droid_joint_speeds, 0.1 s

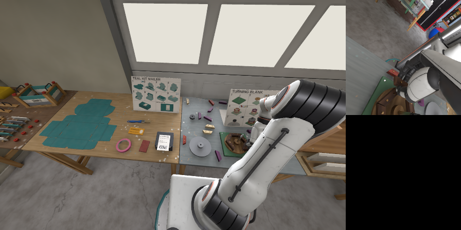R joints 35 30 102 -43 97 124, 386 -300 102, 5 8 -100, -100 6 -5, 17, tips 22 47 176, 34 85 178, 9 86 178, -14 60 80, -31 60 72. Torso joints 576. Base. Camera 19 162 799, 65 6 -76, 9 -100 0

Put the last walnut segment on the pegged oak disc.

[-0.23, -0.04, 0.13, 0.05, -0.06, 0.06, 0.98, 0.000, 0.000, 0.000, 0.000, 0.000, 0.000, 0.000, 0.000, 0.000, 0.000, 0.000, 0.000, 0.000, 0.000, 0.000, 0.001, 0.000, 0.000, 0.00]
